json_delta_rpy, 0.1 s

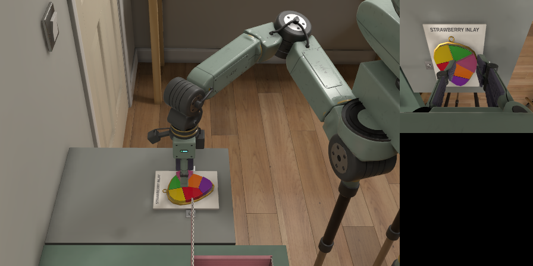R 589 -163 44, 0 0 -100, -23 -97 0, 45. Base. Camera 763 620 942, -19 -70 -69, -97 24 2

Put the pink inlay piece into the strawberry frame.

{"arm": {"position": {"x": 0.0, "y": -0.2, "z": -1.1}, "grip": 0.33}}
